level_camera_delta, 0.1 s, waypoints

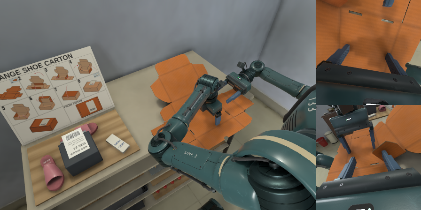R 274 641 643, -81 34 -48, -51 0 86, 72. L 204 680 562, 18 98 10, 49 0 -87, 100. Base. Camera 696, -3 73 68, 100 4 0

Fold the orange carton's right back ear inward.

R463509491504500494525 L499509499500500501501 B500500500
